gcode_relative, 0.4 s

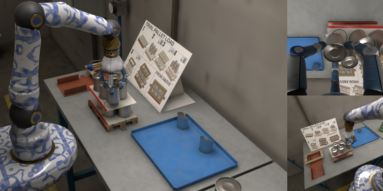R 421 81 191, -1 0 -100, 50 86 0, 48, tips 0 -33 146, 28 16 146, -27 16 146. Base. Camera -111 -1189 1048, 39 74 -55, 89 -46 1

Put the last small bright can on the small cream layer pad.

G91 G1 X-1.8 Y9.0 Z-22.0 A-0.5 B-0.1 C-0.1 S33.5
